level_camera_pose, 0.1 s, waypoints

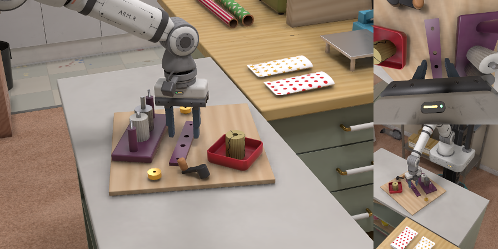R -34 663 1226, 1 100 0, -98 1 19, 45. Camera 708, -2 47 88, 100 4 0
R491666557501600500402501519045

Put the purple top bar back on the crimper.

R491669557501600500402501520045
